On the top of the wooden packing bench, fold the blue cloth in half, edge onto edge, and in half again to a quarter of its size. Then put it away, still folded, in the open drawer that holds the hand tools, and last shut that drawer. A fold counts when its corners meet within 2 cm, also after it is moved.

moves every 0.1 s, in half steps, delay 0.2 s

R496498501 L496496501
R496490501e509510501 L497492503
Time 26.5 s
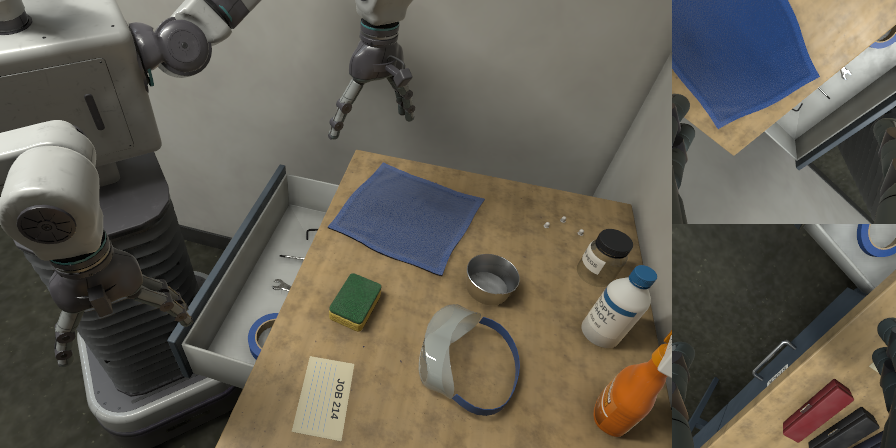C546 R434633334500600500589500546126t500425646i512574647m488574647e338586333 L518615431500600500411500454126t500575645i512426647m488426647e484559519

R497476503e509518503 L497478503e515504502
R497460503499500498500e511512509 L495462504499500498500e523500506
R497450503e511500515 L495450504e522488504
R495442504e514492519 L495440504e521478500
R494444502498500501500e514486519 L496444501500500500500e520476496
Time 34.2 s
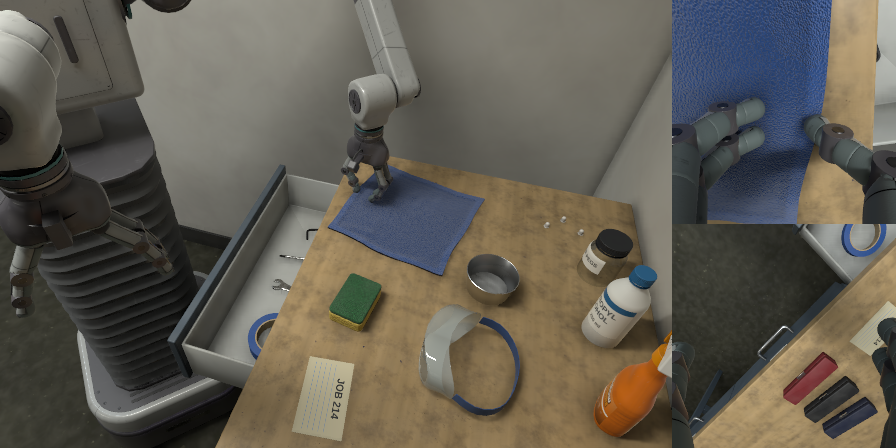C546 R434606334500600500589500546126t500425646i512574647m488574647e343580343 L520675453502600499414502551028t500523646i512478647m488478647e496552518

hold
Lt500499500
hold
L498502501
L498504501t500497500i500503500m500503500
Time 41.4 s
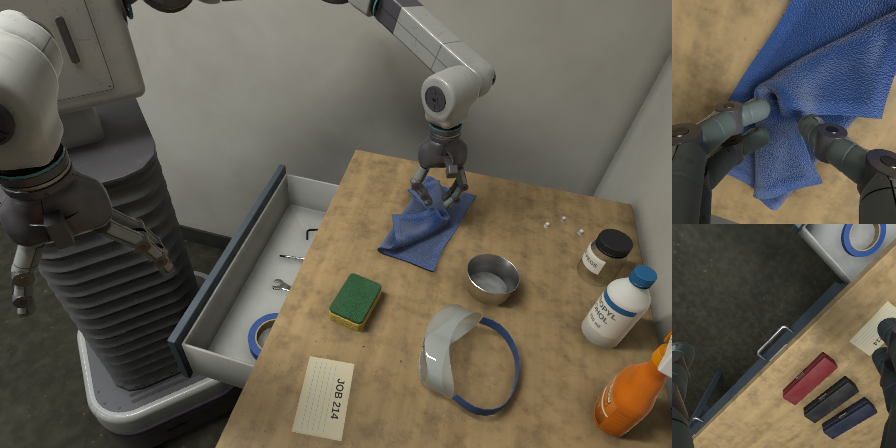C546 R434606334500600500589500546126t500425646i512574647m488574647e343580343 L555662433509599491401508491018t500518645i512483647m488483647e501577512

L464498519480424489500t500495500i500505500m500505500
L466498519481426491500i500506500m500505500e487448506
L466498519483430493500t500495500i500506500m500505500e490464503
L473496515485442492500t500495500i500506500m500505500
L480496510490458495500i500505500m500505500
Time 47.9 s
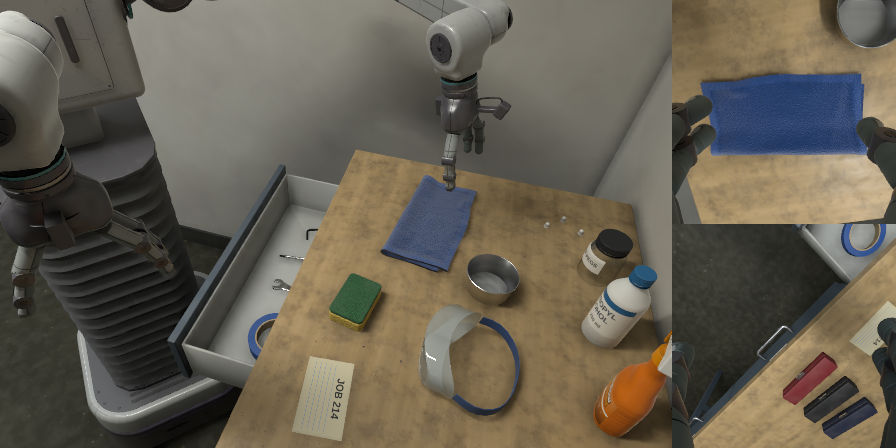C546 R434606334500600500589500546126t500425646i512574647m488574647e343580343 L563634427522597492449505414103t500562646i512442646m488442646e501570513

L496496501500500500500
hold
Lm500499500
hold
L495496504
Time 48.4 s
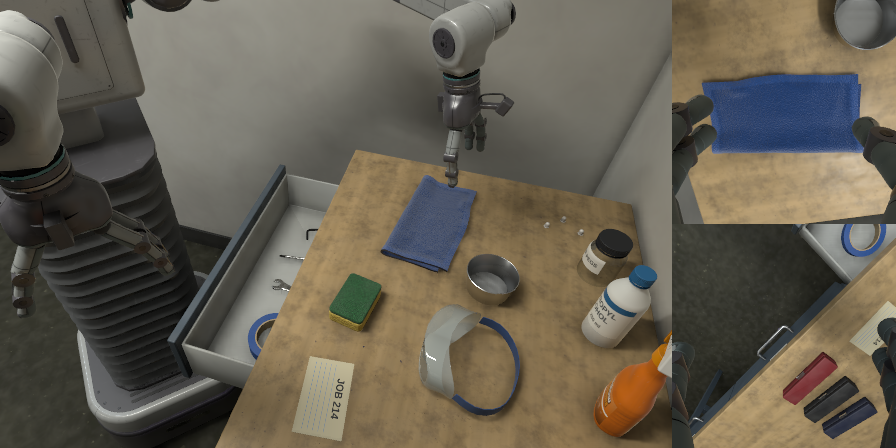C546 R434606334500600500589500546126t500425646i512574647m488574647e343580343 L563633427522597492449504414100t500559646i512442647m488442647e501572512

L493500504i500499500
L484514503501500504500
L471534501502500508500
L458556498505498511500
L448570499506498513500
L443574499506498513500
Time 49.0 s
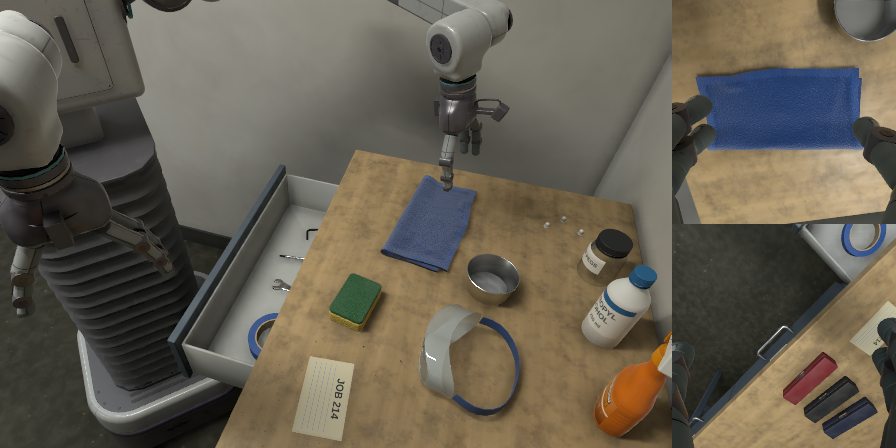C546 R434606334500600500589500546126t500425646i512574647m488574647e343580343 L560637427519598493449504414100t500559646i512442647m488442647e501573512

L441576499507498515500
L444574500505498515500
L446576500505500515500
L456564499504500511500
L468554499504498507500
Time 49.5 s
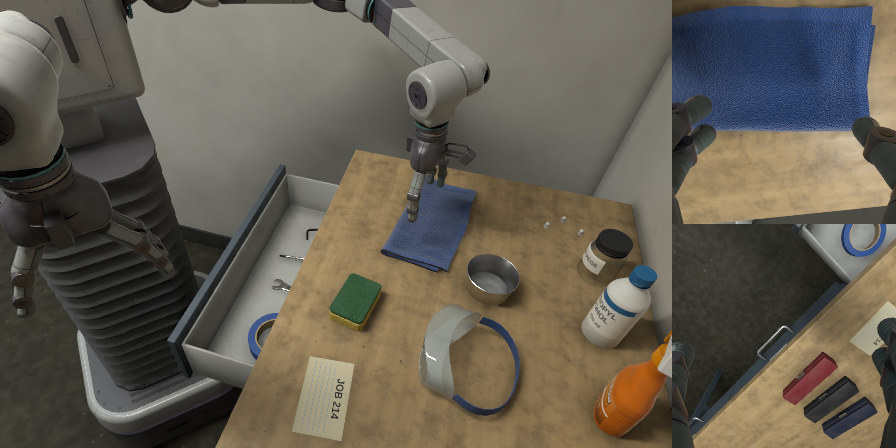C546 R434606334500600500589500546126t500425646i512574647m488574647e343580343 L546657426507600499450502413100t500559646i512442647m488442647e501582511

L484542501
L492532502500500500500
L497522503
L499516502
L494508502
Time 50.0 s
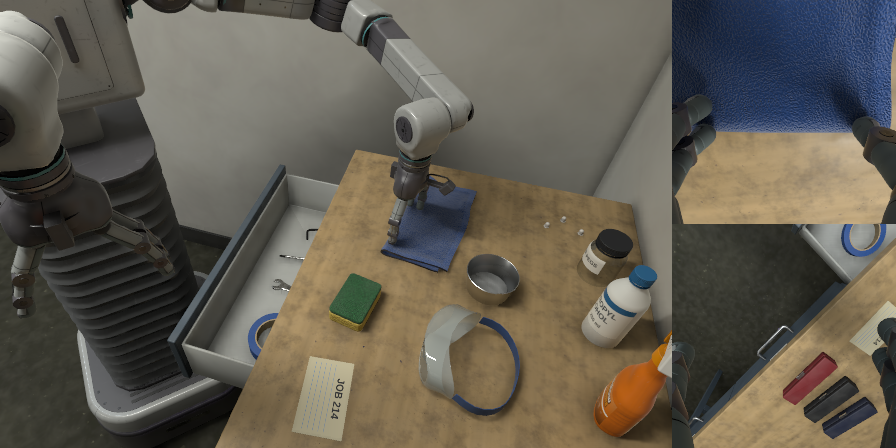C546 R434606334500600500589500546126t500425646i512574647m488574647e343580343 L539671426501600501451501413100t500559646i512442647m488442647e501591509

L489500504500502500500
L487498506t500501500
L487498506500502500500
L490498507500502500500t500501499
L490494507500502500500m500499500
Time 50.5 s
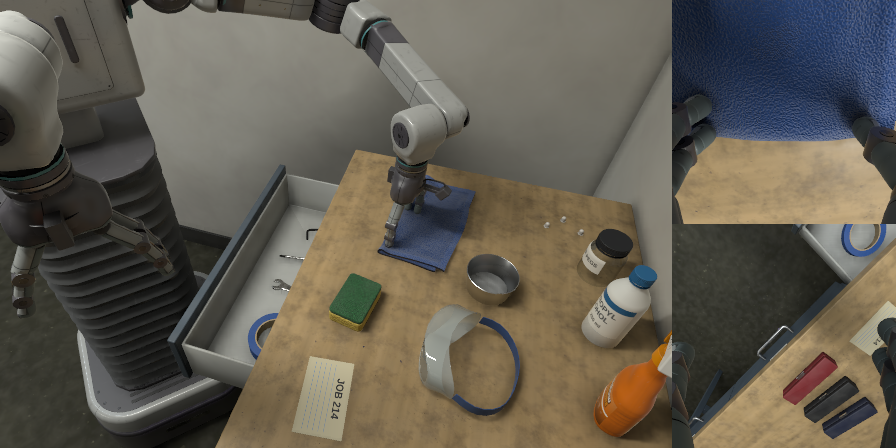C546 R434606334500600500589500546126t500425646i512574647m488574647e343580343 L538674426500600501450501414100t500559646i512441647m488442647e500591509

L493472504500502500500
L502446499i500501500m500499500
L526424496499500498500t500499500m500501500
L546414494m500501500
L559412495499500498500
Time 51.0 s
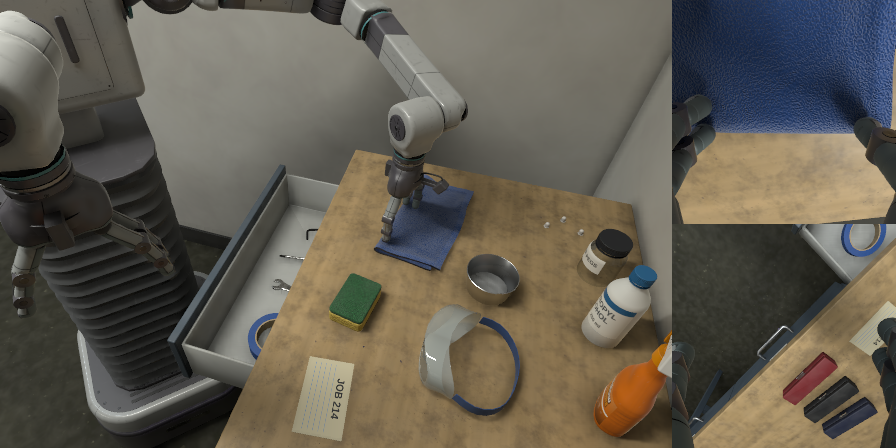C546 R434606334500600500589500546126t500425646i512574647m488574647e343580343 L537669427501600501448501414102t500560645i512441647m488441647e501586510

L562416491
L564416491498500499500
L564414491
L562416491499500496500
L558420493
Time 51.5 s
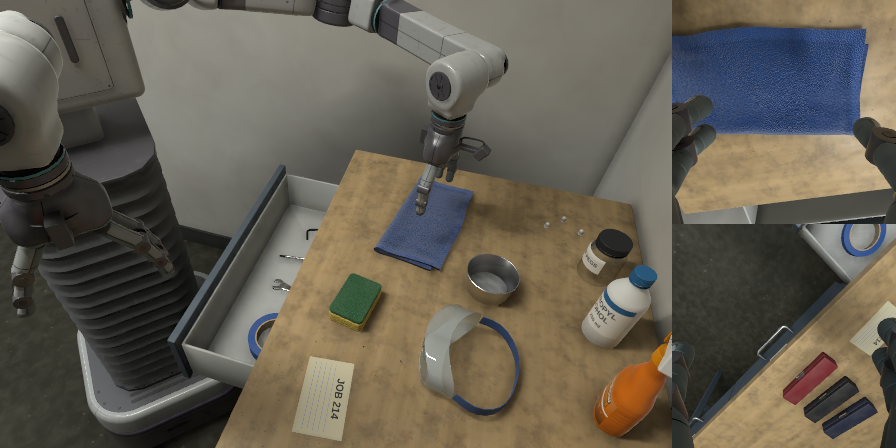C546 R434606334500600500589500546126t500425646i512574647m488574647e343580343 L553648425501600500448501415100t500559645i512442647m488442647e502588505

L544438495
L528458496499500498500
L512478498
hold
L497496503
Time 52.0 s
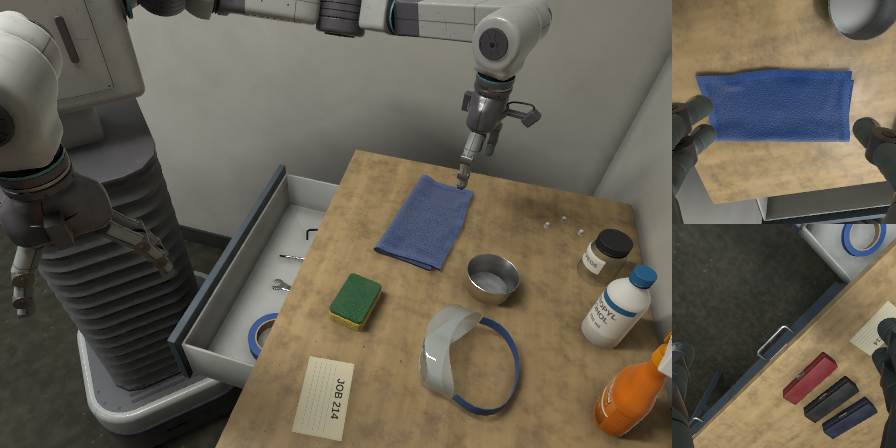C546 R434606334500600500589500546126t500425646i512574647m488574647e343580343 L567631423503600499448500415100t500559645i512442647m488442647e505590494

hold
hold
hold
L484514496500498500500t500495500i500506500m500505500
L473532494t500489500i500511500m500511500
L464544492500498500500t500489500i500512500m500512500
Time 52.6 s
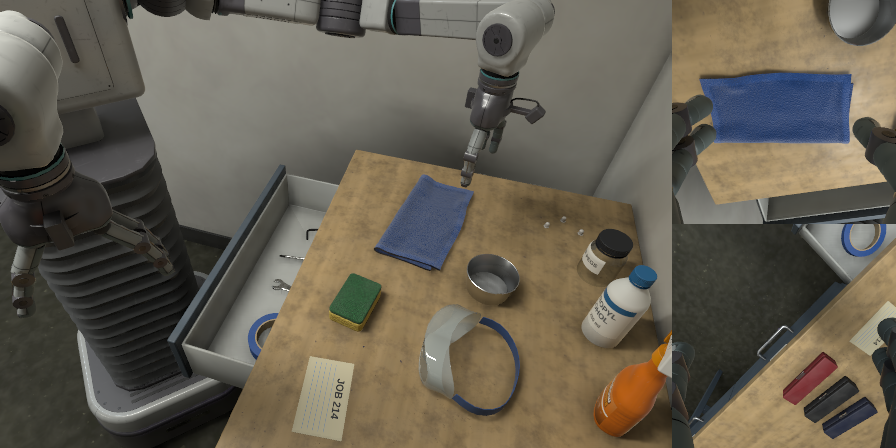C546 R434606334500600500589500546126t500425646i512574647m488574647e343580343 L567630423503600499448501415100t500559645i512442647m488442647e505590493

L461546489500498500500t500491500i500512500m500512500
L459550488502496501500t500495500i500512500m500512500
L459550488t500496500i500512500m500512500e494526500
L459552488501498502500t500495500i500512500m500512500
L461550489501498502500t500493500i500506500m500510500
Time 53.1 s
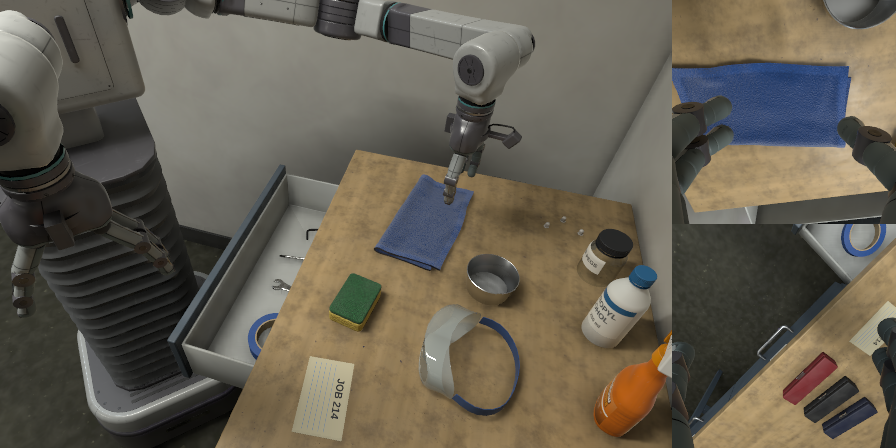C546 R434606334500600500589500546126t500425646i512574647m488574647e343580343 L559641420503600500450501413073t500547645i512457647m488457647e504592497

L461548489t500491500i500505500m500505500
L459550489500496500500t500488500i500504500m500504500
L459550489501496502500t500497500m500503499
L461548489t500489498i500511498m500511498
L467546487500498500500t500497500i500501500m500501500
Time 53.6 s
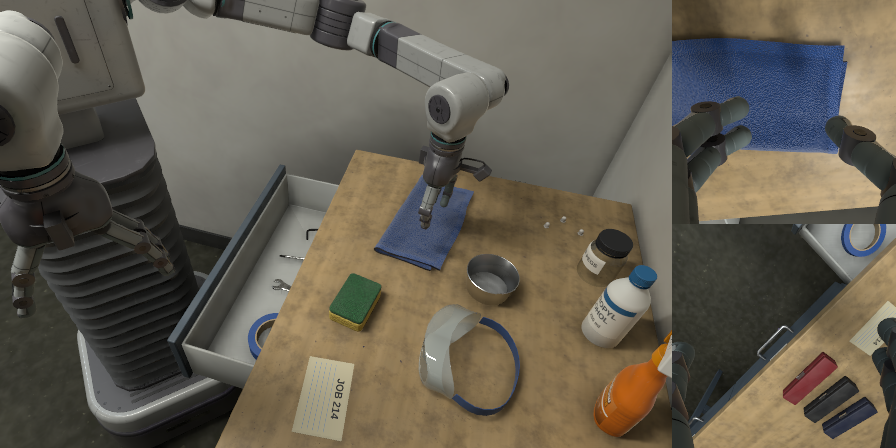C546 R434606334500600500589500546126t500425646i512574647m488574647e343580343 L549656416502600501452502412052t500537645i512468647m488469647e502597498

L476544491t500493499i500504499m500504499
L484540490t500500501i500496501m500496501
L489536491
L494526494500500500500
L495520497
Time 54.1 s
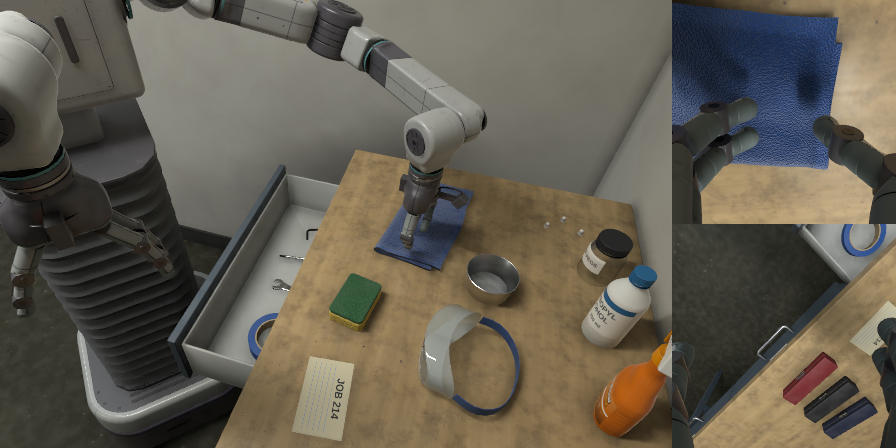C546 R434606334500600500589500546126t500425646i512574647m488574647e343580343 L542669413501600501454502411038t500529644i512473646m488474646e500602497

L496512501m500499500
L497510503
L497506503
hold
Lt500498500i500503500m500502500
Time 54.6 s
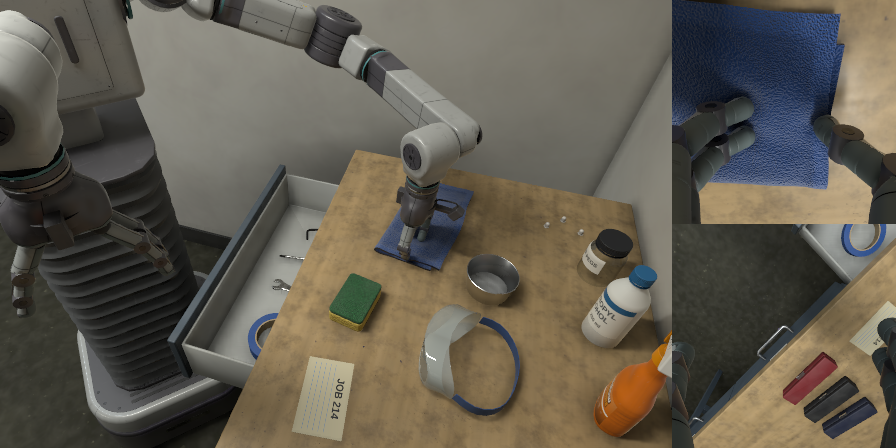C546 R434606334500600500589500546126t500425646i512574647m488574647e343580343 L542675412501600501454502411042t500530645i512471647m488471646e500605496

Lt500496500i500505500m500504500
hold
Lt500496500i500505500m500504500
Lt500496500i500505500m500504500
Lt500496500i500505500m500504500
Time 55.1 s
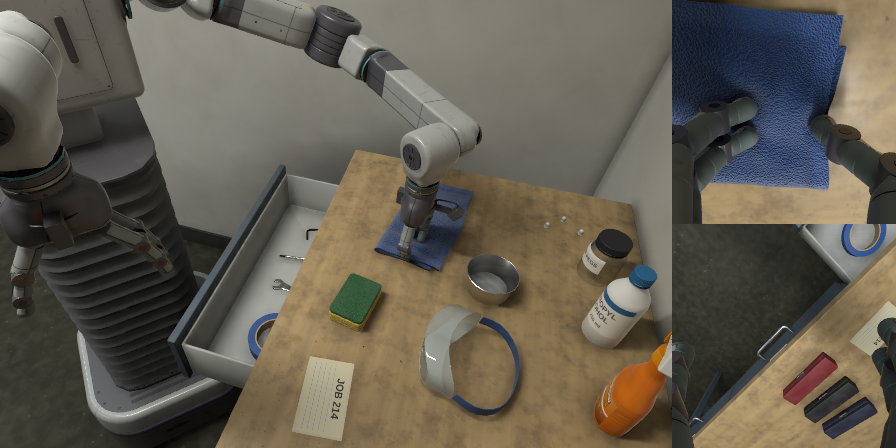C546 R434606334500600500589500546126t500425646i512574647m488574647e344580343 L542675412501600501454502411036t500527645i512474646m488474646e500605496

Lt500496500i500505500
Lt500496500i500505500m500504500
Lt500496500i500505500
Li500505500m500504501
Lt500496501i500505500
Li500505500m500504501
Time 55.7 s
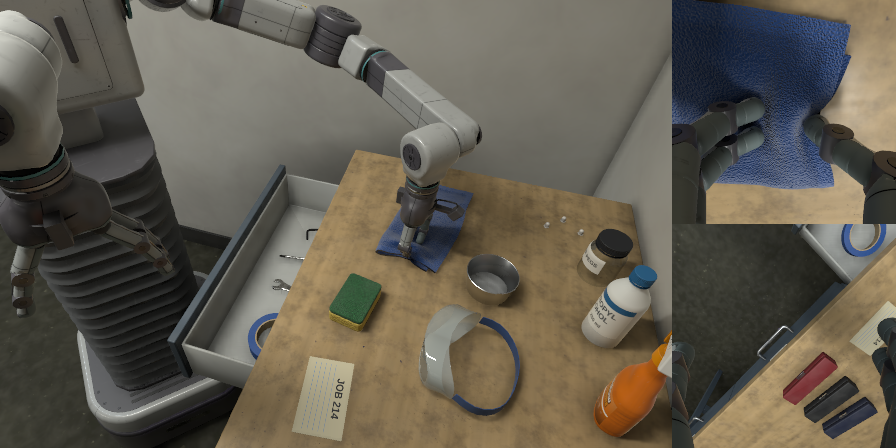C546 R434606334500600500589500546126t500425646i512574647m488574647e344580343 L542675412501600501454502411027t500522645i512479646m488479646e500605496

Lt500496500i500505500m500505500
L496506501t500495500i500505500m500505500
Lt500495500i500505500m500505500
Lt500495500i500505500m500505500
Lt500495500i500505500m500505500
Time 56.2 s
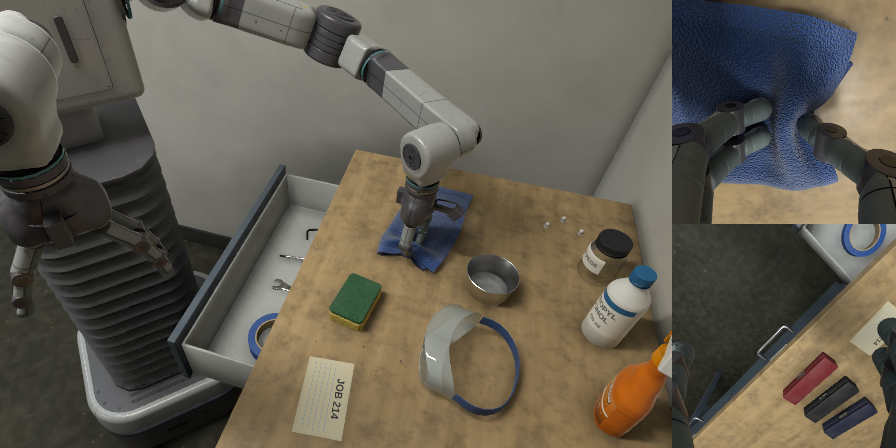C546 R434606334500600500589500546126t500425646i512574647m488574647e344580343 L542675412501600501454502411017t500518645i512484647m488484647e500605496

Lt500495500i500505500m500505500
Lt500495500i500505500m500505500
Lt500499500i500506500m500505500
Li500506499m500506499
Lt500500499i500502499m500507499
hold
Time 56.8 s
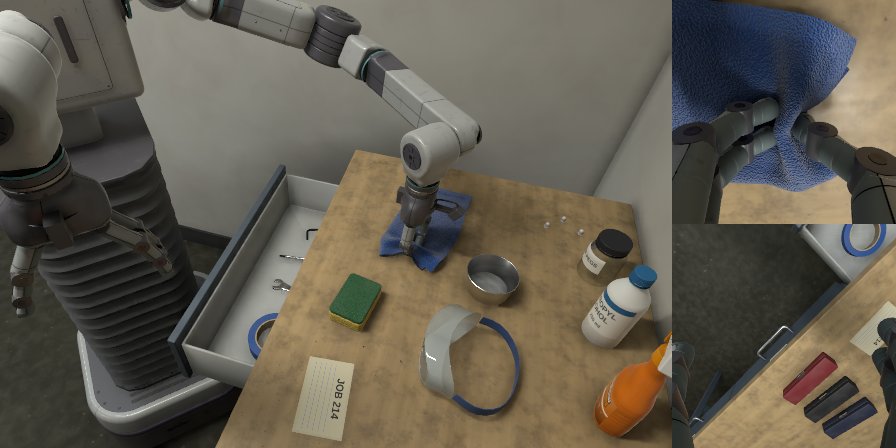C546 R434606334500600500589500546126t500425646i512574647m488574647e344580343 L542674412501600501454502411007t500514646i512489648m488489647e500605496

Lt500493498i500505498m500504498
Lt500483493i500513495m500511495
Lt500474487i500520491m500519491
L497502503t500472484i500522489m500521489
L498486507
L501466510499500502500t500474485
L506444521
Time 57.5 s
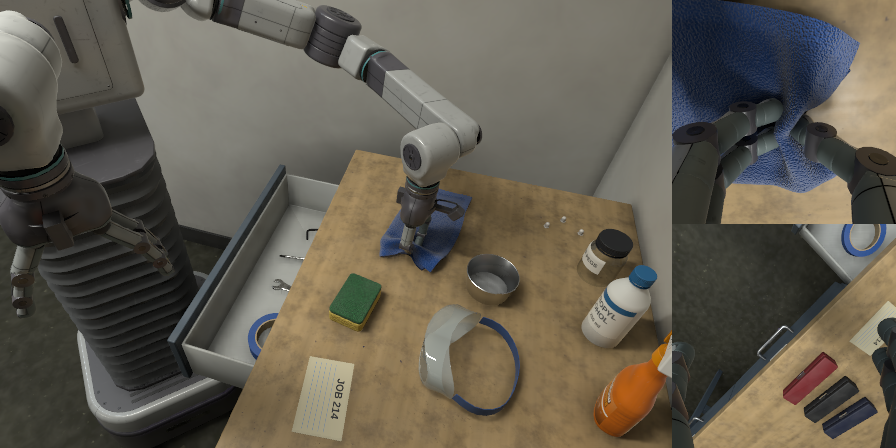C546 R434606334500600500589500546126t500425646i512574647m488574647e344580343 L542674412501600501454502411003t500512645i512492646m488492646e500605496

L512434532498500501500
L518440547
L523454556
L529470562
L530482564
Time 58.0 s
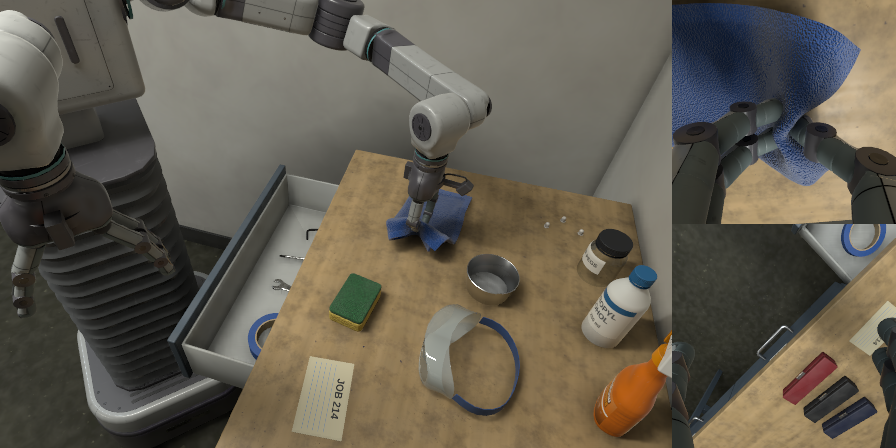C546 R434606334500600500589500546126t500425646i512574647m488574647e343580343 L545663419500600500454500411002t500512645i512492646m488492646e501596502

L524490551
L515492537
L504496520
hold
hold
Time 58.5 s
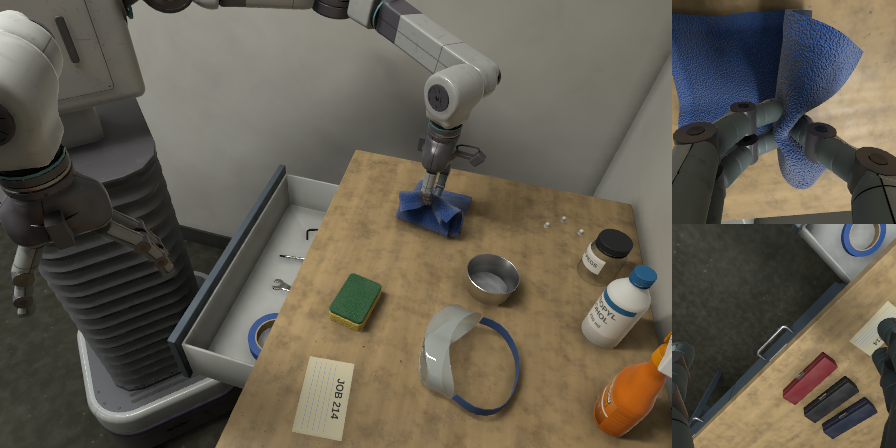C546 R434606334500600500589500546126t500425646i512574647m488574647e343580343 L552659432500600500454500411002t500512645i512492646m488492646e501584510

hold
hold
hold
L497496503
L495496504
hold
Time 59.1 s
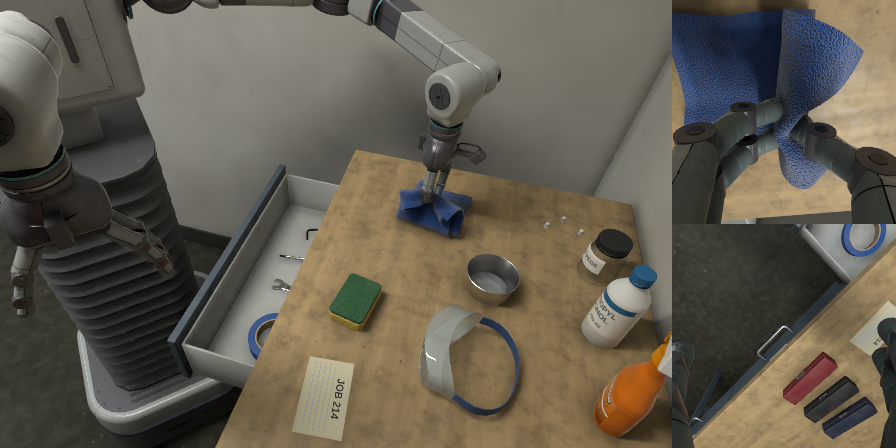C546 R434606334500600500589500546126t500425646i512574647m488574647e343580343 L552659433500600500454500411002t500512645i512492646m488492646e501583511

L497496503
hold
L499498504
L505506515
L511514528
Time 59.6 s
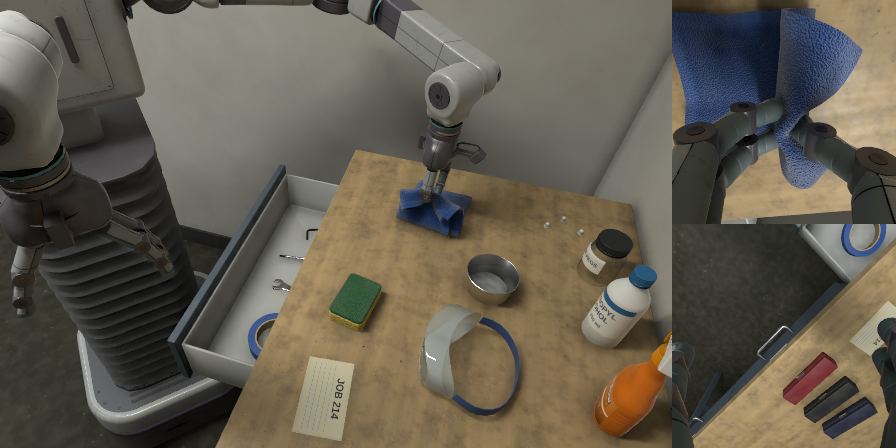C546 R434606334500600500589500546126t500425646i512574647m488574647e343580343 L552659433500600500454500411002t500512645i512492646m488492646e501582511

L515520537
L519522540
L515520535
L511518530
L510516526
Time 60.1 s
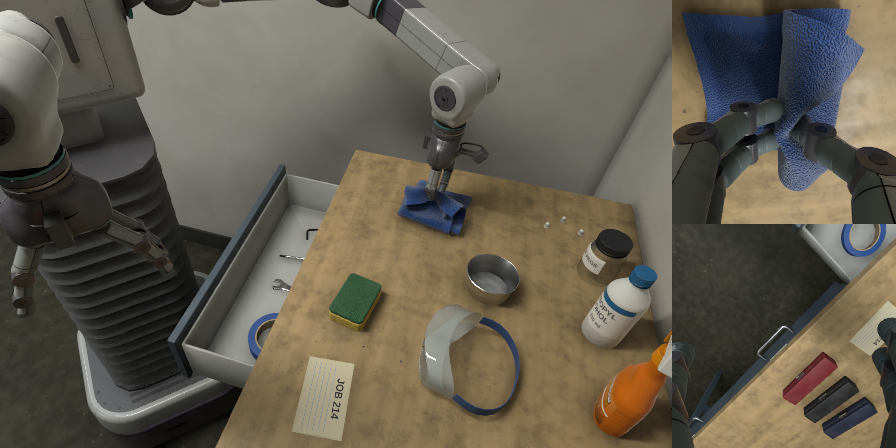C546 R434606334500600500589500546126t500425646i512574647m488574647e343580343 L557664441500600500454500411002t500512645i512492646m488492646e501579512

L507512523
L502506514t500481490i500514493m500513493
Lt500495497i500501498m500501498
Lt500505500i500492500m500492500
Lt500507501i500491501m500491501
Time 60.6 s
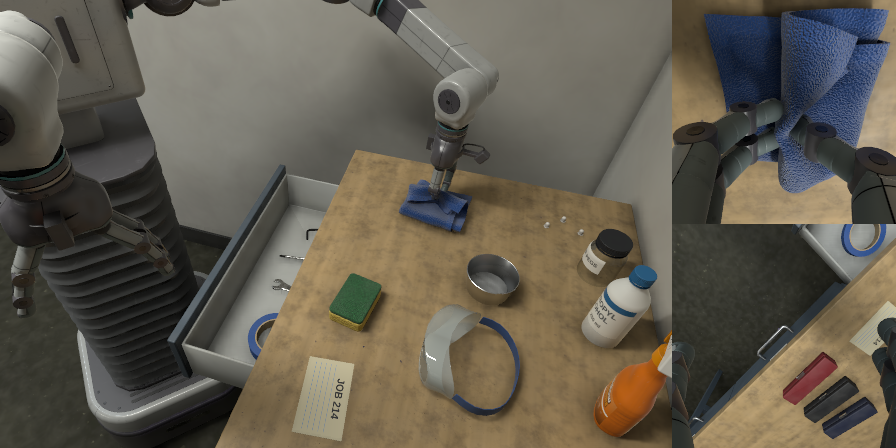C546 R434606334500600500589500546126t500425646i512574647m488574647e343580343 L559668446500600500454500411003t500512645i512492646m488492646e501577513

Lt500507501i500492501m500491501
Lt500505501
Lt500501500i500499500m500498500
L497492503m500501500
L497478505i500501500
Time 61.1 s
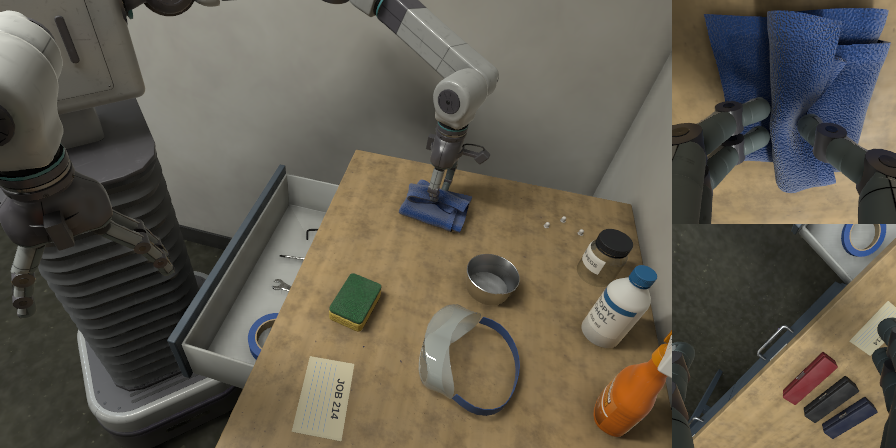C546 R434606334500600500589500546126t500425646i512574647m488574647e343580343 L559668446500600500454500411020t500519646i512482647m488482647e501577513

L498464507
L499452509i500501500e500450500
L499450509499500496500t500503500i500498500m500497500e499438496
L495450504496500487500t500508500i500492500m500492500e493414496
L489456497490500476500t500513500i500486500m500486500
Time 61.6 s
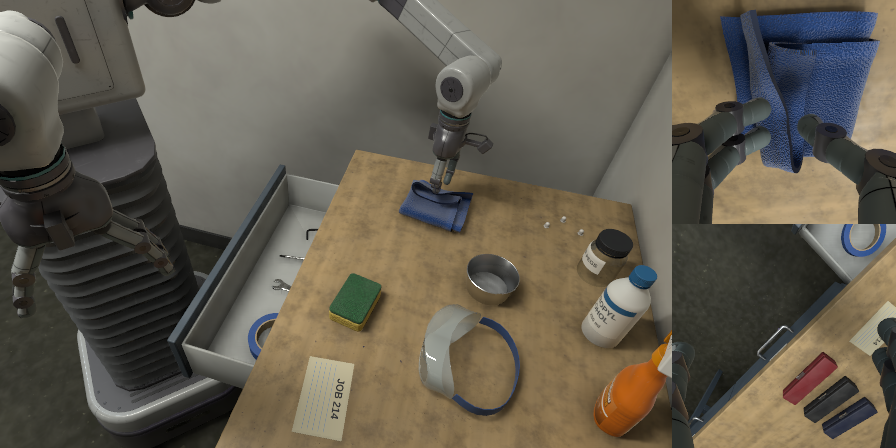C546 R434606334500600500589500546126t500425646i512574647m488574647e343580343 L560661447500600500454500411019t500519646i512483647m488483647e501570513

L481464493487500464500t500517500i500483500m500483500
L479466492485500459500t500518500i500481500m500481500
L479474494487500464500t500514500m500486500
L486482494490500474500
L493490496
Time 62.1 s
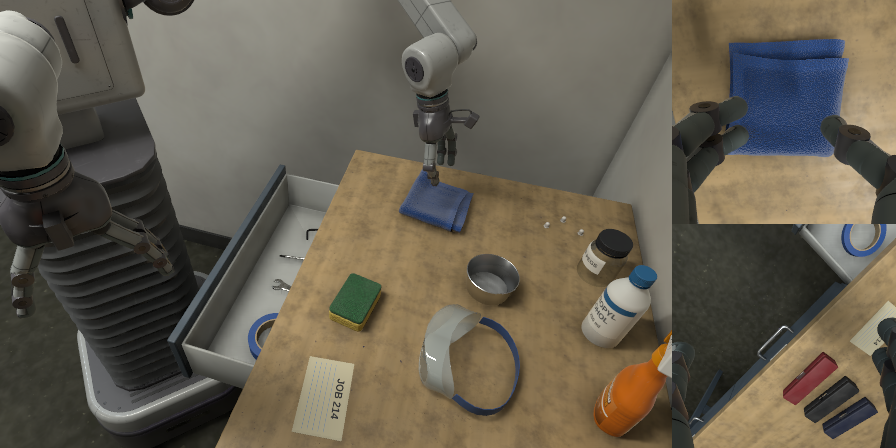C546 R434606334500600500589500546126t500425646i512574647m488574647e343580343 L557652445528596491454505411058t500538646i512463647m488463647e495544513

Li500498500
hold
hold
hold
hold
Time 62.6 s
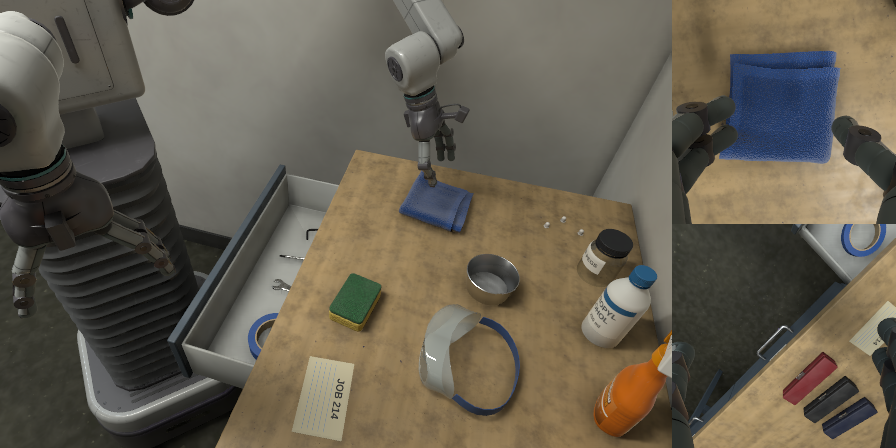C546 R434606334500600500589500546126t500425646i512574647m488574647e344580343 L557650444536593488455506411069t500544646i512458647m488458647e493538513

hold
L498494499
hold
hold
hold
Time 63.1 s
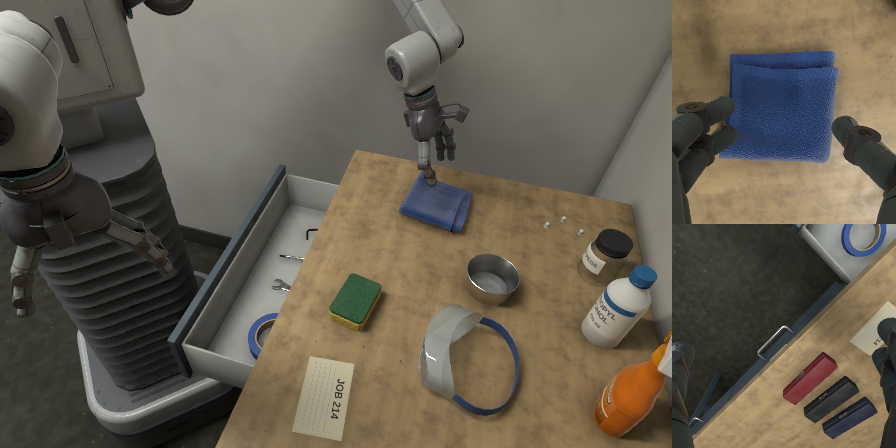C546 R434606334500600500589500546126t500425646i512574647m488574647e343580343 L556650444535593488455506411069t500544646i512457647m488458647e493538513

L499516504501500504500
L504538507504498511500
L509558510507494517500
L511568509508492519500
L507566510505494517500
L502552508504498511500
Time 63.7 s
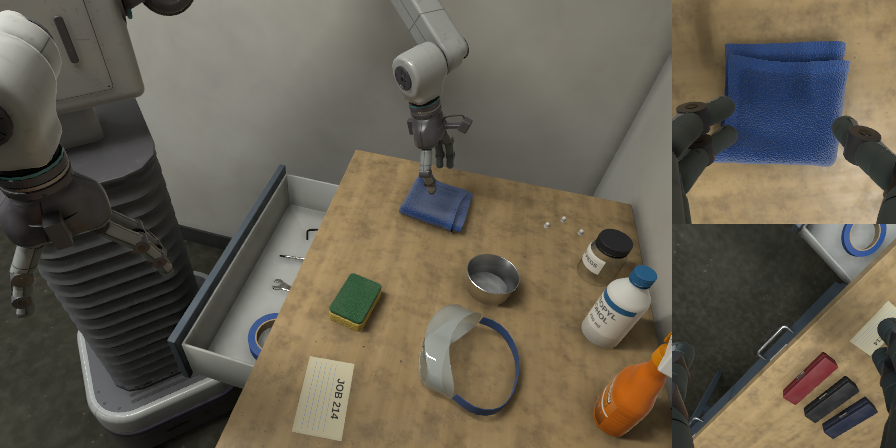C546 R434606334500600500589500546126t500425646i512574647m488574647e343580343 L558658445529595491456505410069t500544646i512457647m488458647e497546512

L497534505
L494526502
L496520501
L494514500499498498500
L477508492499496498500m500499500
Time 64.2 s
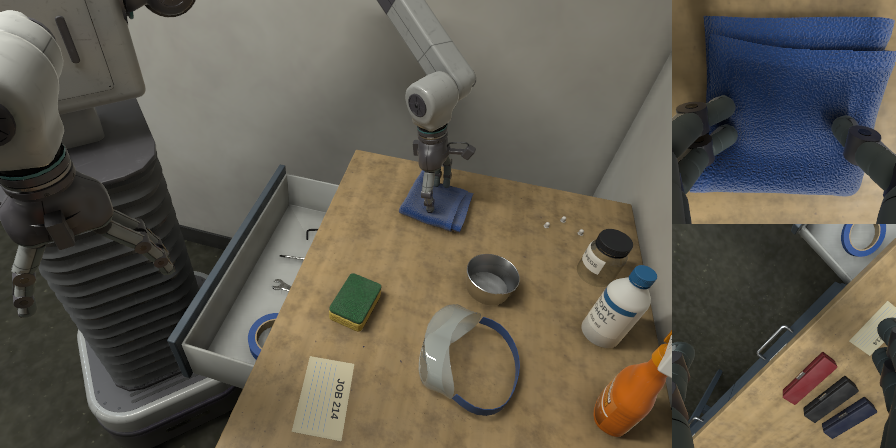C546 R434606334500600500589500546126t500425646i512574647m488574647e343580343 L559672447520598495458504409069t500544646i512457647m488458647e500561512

L453504483500494500500
L434504476500492500500t500502500
L424504471500490500500t500503500
L420504472501490498500t500504500i500500499m500501500
L420504470501490498500
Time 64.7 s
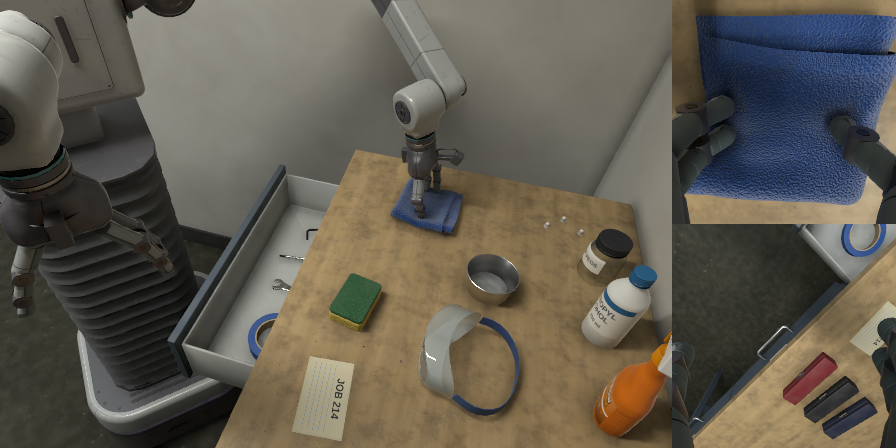C546 R434606334500600500589500546126t500425646i512574647m488574647e343580343 L552673443522598495462504408068t500542645i512457647m488456647e501560512

L422504471500490500500e505514494
L423504473500490500500t500504500e504522499
L420504472500490500500t500505501m500501500
L420504470500490500500i500500501
L420504472502490499500
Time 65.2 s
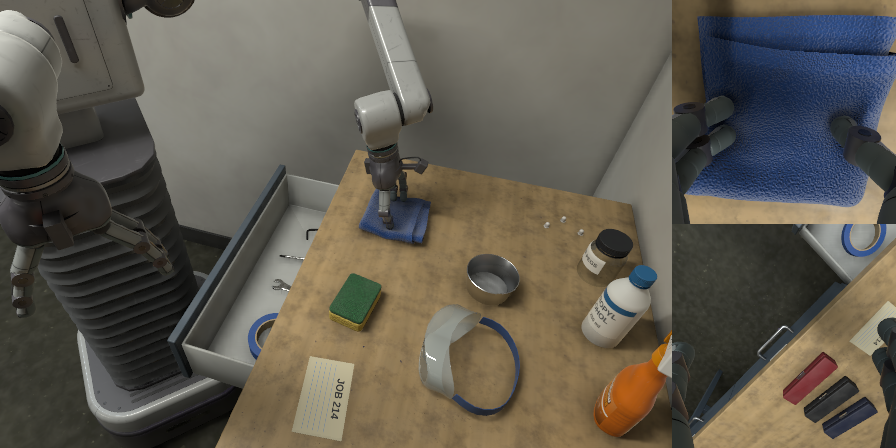C546 R434606334500600500589500546126t500425646i512574647m488574647e344580343 L533673435524597497471504404069t500543645i512457646m488457646e501560511

L420504472501490498500
L423504473499490498500t500504500
L421504474500490500500
L423504473502490499500
L422504471501490498500t500504500
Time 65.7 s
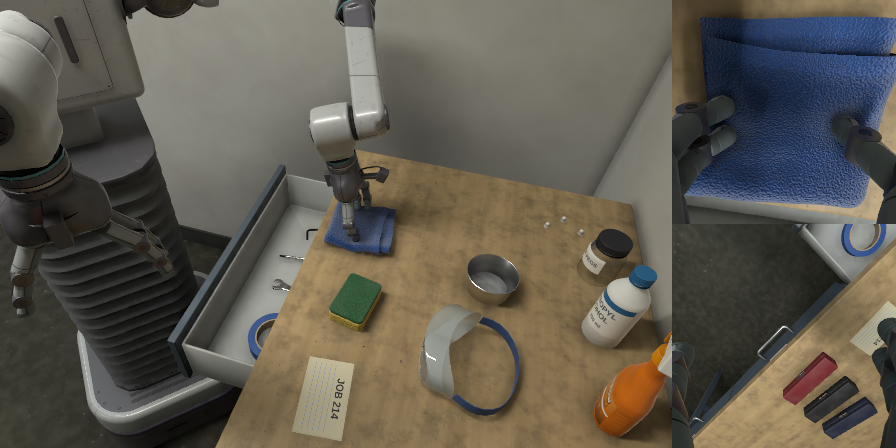C546 R434606334500600500589500546126t500425646i512574647m488574647e344580343 L514673427525597499480504402069t500544646i512457647m488457646e501578513

L434504474501492498500
L448500480500494500500
L467480489i500500499
L483460499504502499500t500507500i500497499m500497501
L486448502512516492500t500512500i500491500m500489501
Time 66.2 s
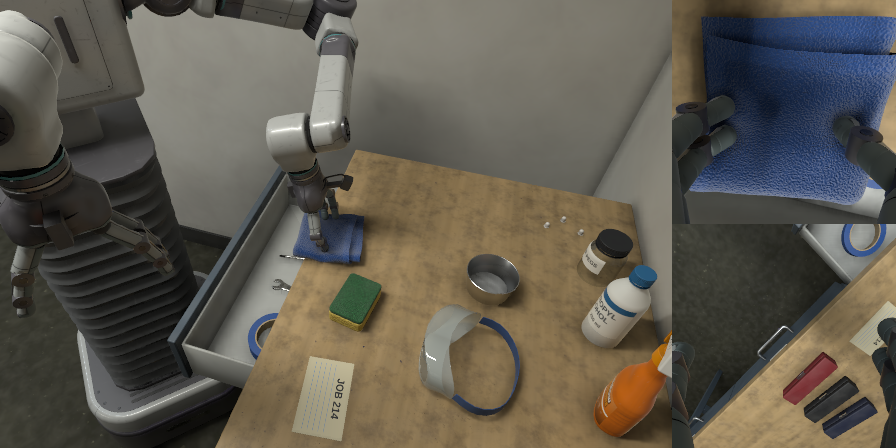C546 R434606334500600500589500546126t500425646i512574647m488574647e344580343 L498673420526596501488504401070t500545645i512457647m488457646e497599511

L480450504523530485500t500513500i500486500m500485500
L473466506532544480500t500509500i500487501
L467480508537552476500t500504500i500492500
L465488509539554476500e504526451
L467490508539554476500e511506447
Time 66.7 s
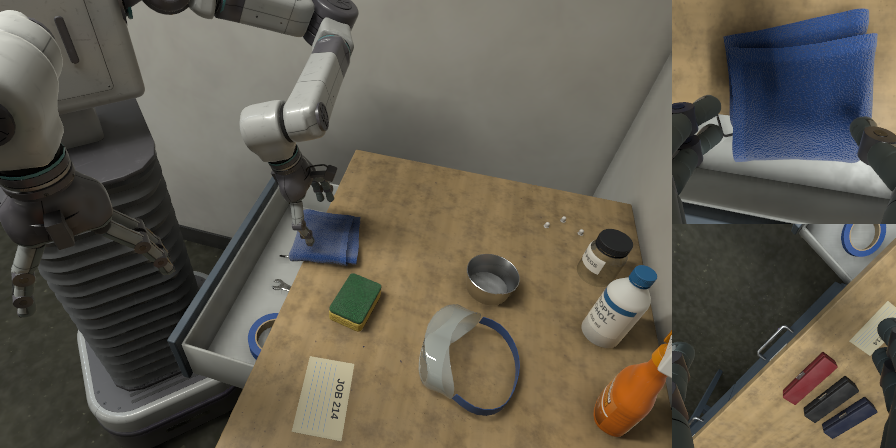C546 R434606334500600500589500546126t500425646i512574647m488574647e344580343 L493663421536593509470520407096t500559646i512446647m488445647e498602506

L475492508532544480500e511496455
L480498508526534484500e510494464
L480502508521530487500e514482462
L480502508521530487500e520466454
L482510510523532487500e520458448
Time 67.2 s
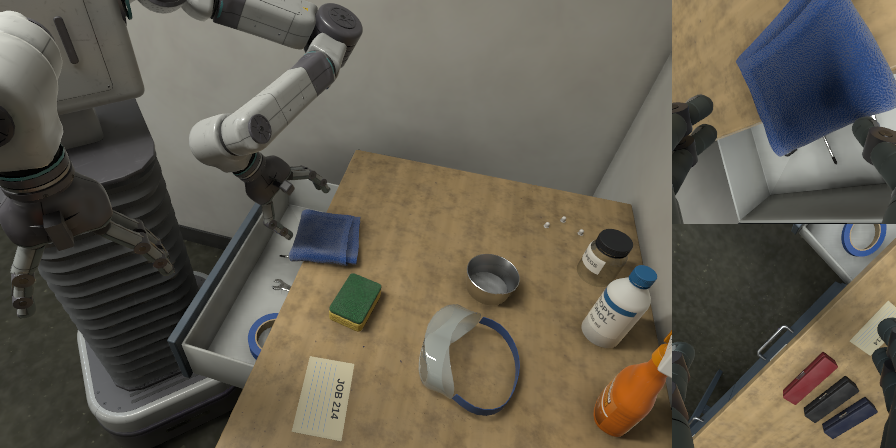C546 R434606334500600500589500546126t500425646i512574647m488574647e344580343 L487661423558580515443554438100t500559646i512442647m488442647e500604494

L481518512524536484500e517458438
L479522515526538484500e514460431
L480526517530540482500e509464420
L482530518530540482500e503464413
L493542512521528487500e496478424
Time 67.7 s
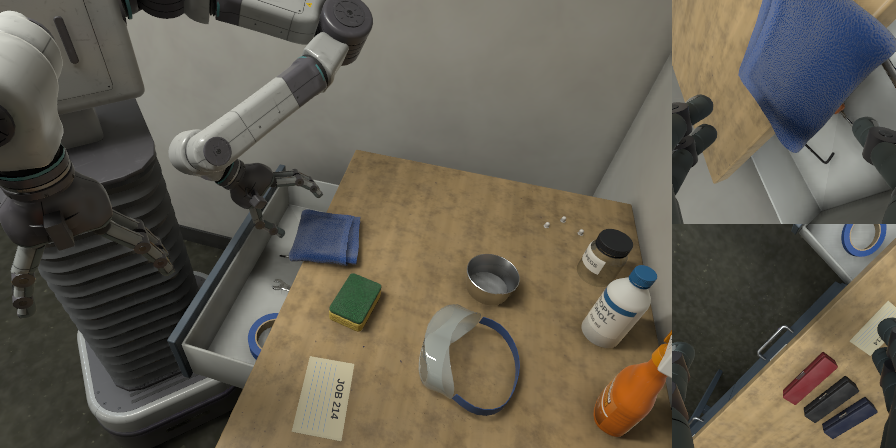C546 R434606334500600500589500546126t500425646i512574647m488574647e344581343 L483665425573568510437572471100t500559646i512442647m488442647e505595480

L504552507512514492500e492490440
L509548501506506498500e492498459
L508534500502502499500e495502476
L502518501
hold
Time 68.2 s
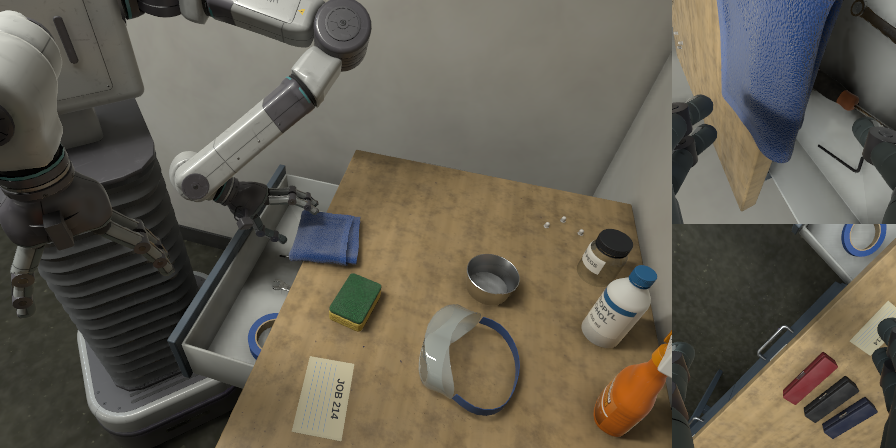C546 R434606334500600500589500546126t500425646i512574647m488574647e344580344 L482676427581558504442581497100t500559646i512442647m488442647e504590462

hold
hold
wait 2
L498498501
L500498500
hold
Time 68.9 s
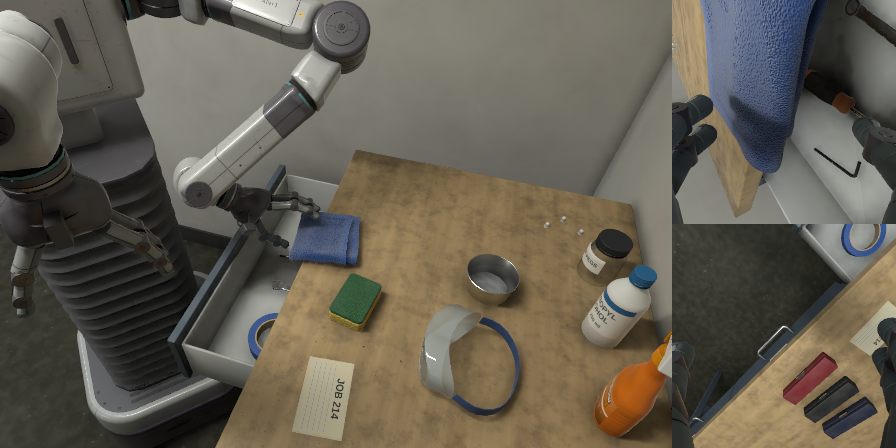C546 R434606334500600500589500546126t500425646i512574647m488574647e344580343 L483679427581559504441581497100t500559646i512442647m488442647e504590461

hold
L500496500
L517496495
L538494488
L550490485
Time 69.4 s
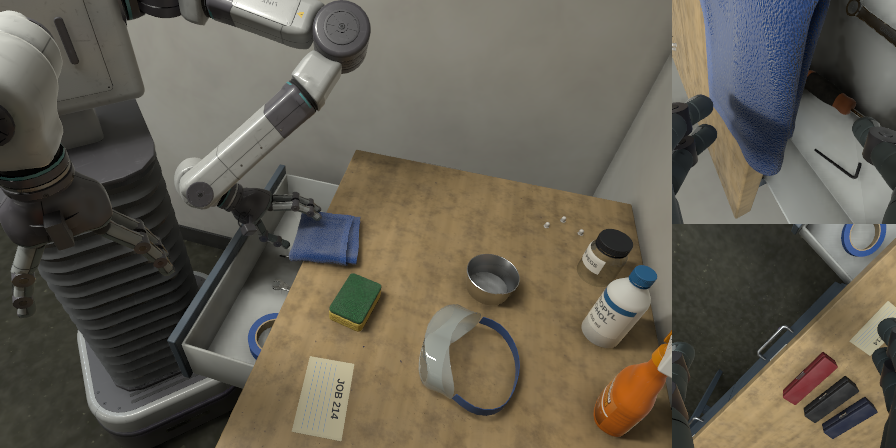C546 R434606334500600500589500546126t500425646i512574647m488574647e344580343 L484679426581559504441581497100t500559646i512442647m488442647e504590461

L548488485t500495500i500502500m500503500
L534482489t500490500i500508500m500509500
L519472492t500487500i500511500m500512500
L501466498i500511500m500512500
L494466500i500511500m500512500
